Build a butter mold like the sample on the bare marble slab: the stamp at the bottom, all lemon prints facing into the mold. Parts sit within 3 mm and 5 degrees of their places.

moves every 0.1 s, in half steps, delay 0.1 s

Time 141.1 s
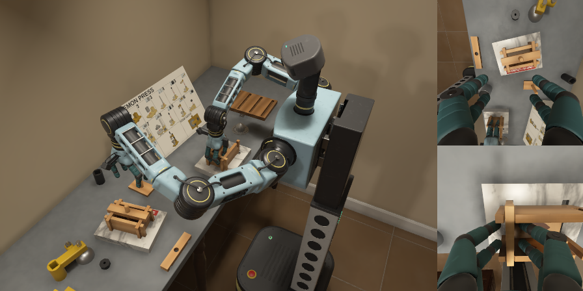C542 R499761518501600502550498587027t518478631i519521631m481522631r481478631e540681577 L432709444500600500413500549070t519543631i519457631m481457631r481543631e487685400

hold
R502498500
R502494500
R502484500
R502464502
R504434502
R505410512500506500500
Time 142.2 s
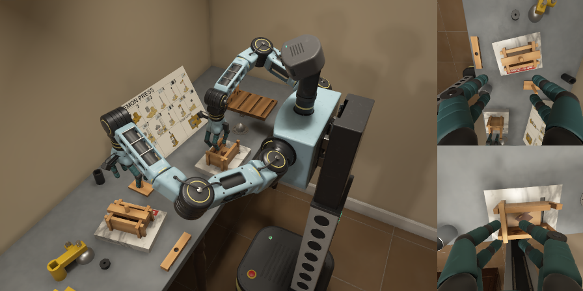C542 R500741526500600501560499580027t518478631i519521631m481522631r481478631e548673584 L432709444500600500413500549070t519543631i519457631m481457631r481543631e487685400

R527480640500548498500
R527492646500550498500e586502576
R527498646500550498500e589502567
R527500646500550500500
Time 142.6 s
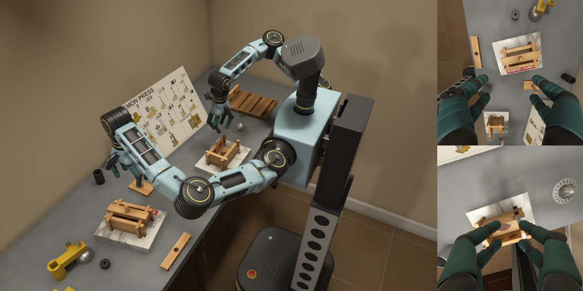C542 R503738548500600500579499561027t518478631i519521631m481522631r481478631e561672597 L432709444500600500413500549070t519543631i519457631m481457631r481543631e487685400

R529500646502550500500
R529500646502550500500
R529502648502550500500
R527502648500550500500
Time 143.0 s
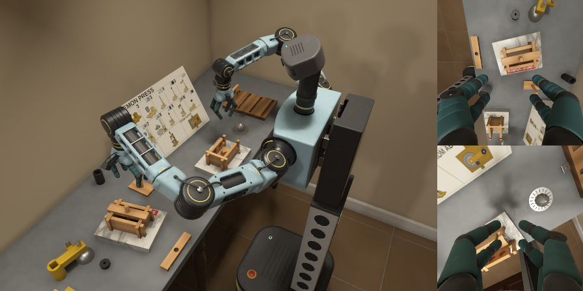C542 R507738570500600500593500538027t518478631i519521631m481522631r481478631e575675605 L432709444500600500413500549070t519543631i519457631m481457631r481543631e487685400

R527502648500550500500
R527502648502552500500
R529502648502552500500e552516515
R529502646502552498500e545514511
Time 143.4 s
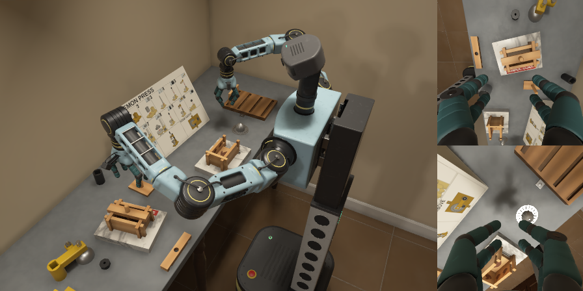C542 R511738594500600499599500511027t518478631i519521631m481522631r481478631e586679609 L432709444500600500413500549070t519543631i519457631m481457631r481543631e487685400

R529500646502550500500e537512508
R527500646502550500500e523510506
R529502648502550500500
R527500648502550500500
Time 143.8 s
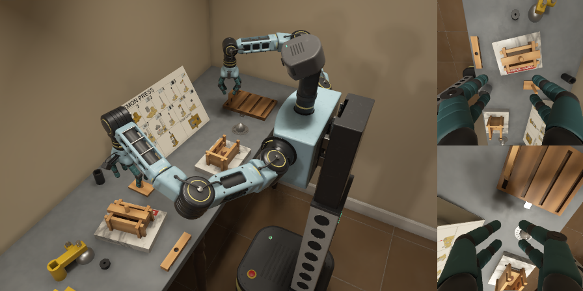C542 R515738616500600499599500484027t518478631i519521631m481522631r481478631e591681610 L432709444500600500413500549070t519543631i519457631m481457631r481543631e487685400

R529502648502550500500
R527506640502548500500
R525522626504540500500
R521540602504530500500
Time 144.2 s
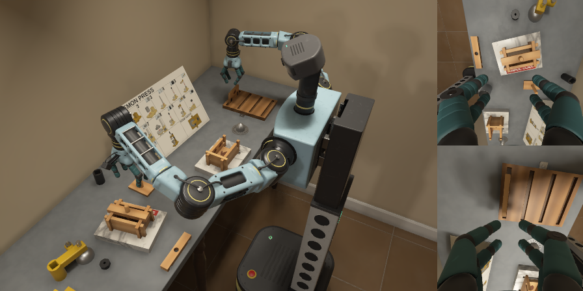C542 R518739639500600498591500459027t518478631i519521631m481522631r481478631e590683611 L432709445500600500413500549070t519543631i519457631m481457631r481543631e487685400

R515558565504518500500
R509562533
R505552512
R502536504
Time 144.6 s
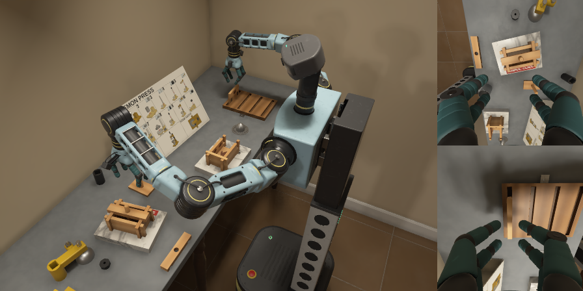C542 R520748647500600500588500452027t518478631i519521631m481522631r481478631e588686611 L432709445500600500413500549070t519543631i519457631m481457631r481543631e487685400

R502520500
hold
hold
hold
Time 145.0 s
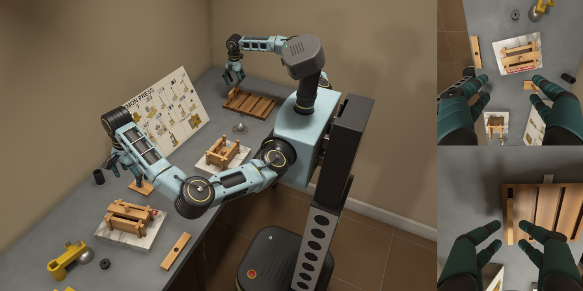C542 R520751647500600500588500452027t518478631i519521631m481522631r481478631e588687611 L432709445500600500413500549070t519543631i519457631m481457631r481543631e487685400

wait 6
R502498498
hold
hold
R502508498
R502518498
R502534498
R502546498
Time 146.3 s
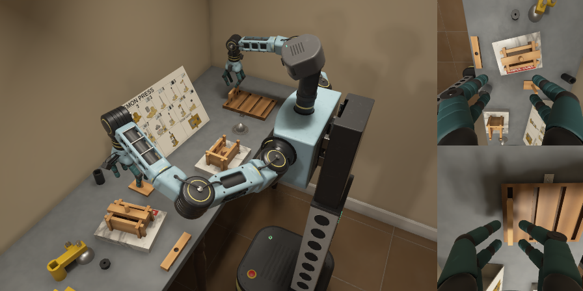C542 R520752647500600500588500452027t518478631i519521631m481522631r481478631e587688611 L432709445500600500413500549070t519543631i519457631m481457631r481543631e487685400

R502550498
R502550498
R502540500
R502530500
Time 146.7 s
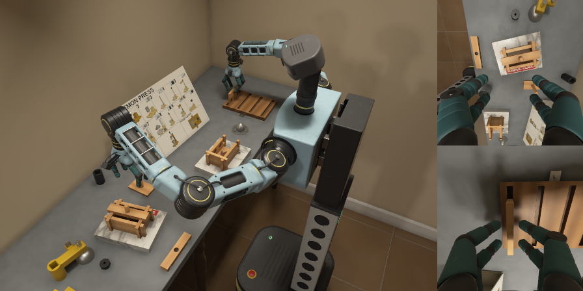C542 R520759647500600500588500452027t518478631i519521631m481522631r481478631e587690611 L432709445500600500413500549070t519543631i519457631m481457631r481543631e487685400

R502516500
Re494498499
hold
hold
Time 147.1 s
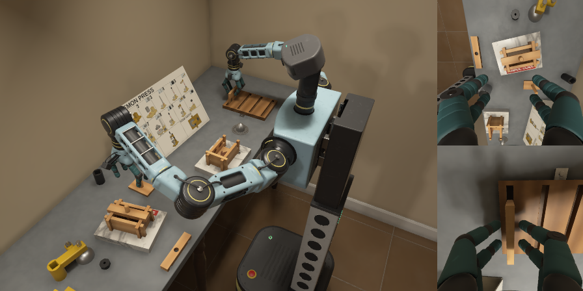C542 R520763647500600500588500452027t518478631i519521631m481522631r481478631e586691611 L432709445500600500413500549070t519543631i519457631m481457631r481543631e487685400

hold
hold
Rt500505500i500496500m500495500r500505500
hold
Rt500505500m500495500r500505500
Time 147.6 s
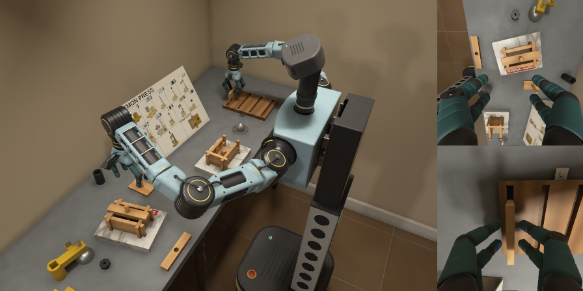C542 R520763647500600500588500452024t518480631i519520631m481520631r481479631e586691611 L432709445500600500413500549070t519543631i519457631m481457631r481543631e487685400

Rt500505500i500496500m500495500r500505500
Rt500505500i500496500m500495500r500505500
Rt500505500i500496500m500495500r500505500
Rt500505500i500496500m500495500r500505500
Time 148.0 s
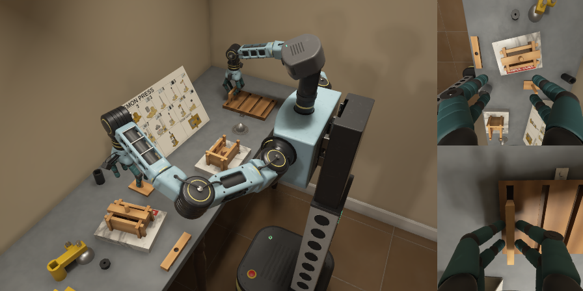C542 R520763647500600500588500452013t518486631i519516631m481514631r481485631e586691611 L432709445500600500413500549070t519543631i519457631m481457631r481543631e487685400

Rt500505500i500496501m500495500r500505500
Rt500500499i500496501m500500499r500501500
Rt500508496i500489495m500487494r500512494
Rt500517491i500476487m500474486r500524486
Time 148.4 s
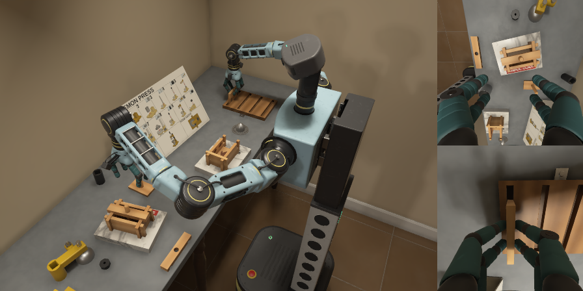C542 R520763647500600500588500452008t518488631i519513632m481513631r481488631e586691611 L432709445500600500413500549070t519543631i519457631m481457631r481543631e487685400

Rt500523487i500468479m500466478r500533478
R502494498t500522488i500469480m500467479r500531480
R502486498
R502474498t500521489
R502464500
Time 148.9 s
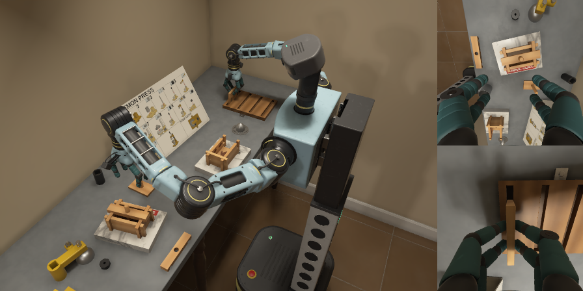C542 R520762647500600500588500452005t518490630i519512631m481511631r481490630e586690611 L432709445500600500413500549070t519543631i519457631m481457631r481543631e487685400

R502448500
R502432500
R502422498
R502424498
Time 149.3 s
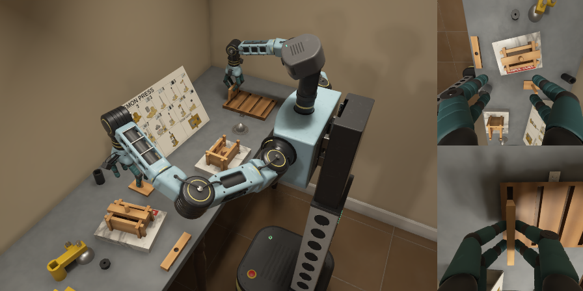C542 R520754647500600500588500452005t518490630i519512631m481511631r481490630e588687611 L432709445500600500413500549070t519543631i519457631m481457631r481543631e487685400

R502436498
R502452498
R502470498
hold
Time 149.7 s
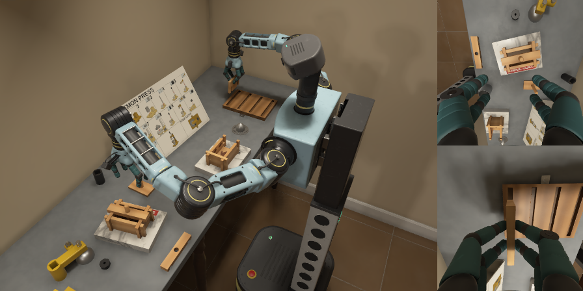C542 R520744647500600500588500452005t518490630i519512631m481511631r481490630e588685611 L432709445500600500413500549070t519543631i519457631m481457631r481543631e487685400

hold
hold
hold
R502486498500502500500
R504470496500504500500
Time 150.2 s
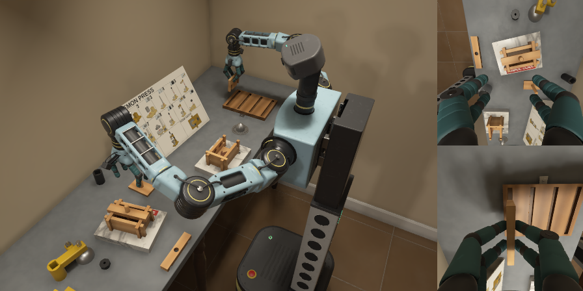C542 R520743647500600500588500452005t518490630i519512631m481511631r481490630e588685611 L432709445500600500413500549070t519543631i519457631m481457631r481543631e487685400

R503444486500514500500
R501424470500524500500e505470493
R498422442500536500500e513464493
R495432416498544500500
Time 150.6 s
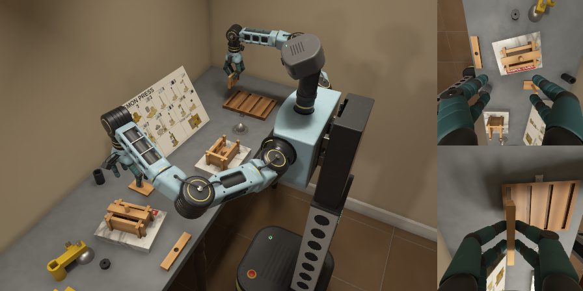C542 R520735644500600500583501445005t518490630i519512631m481511631r481490630e590681610 L432709445500600500413500549070t519543631i519457631m481457631r481543631e487685400

R495454394498548498500
R494474382498550498500t500520489i500469479
R493490376498552498500
R493498374498552500500
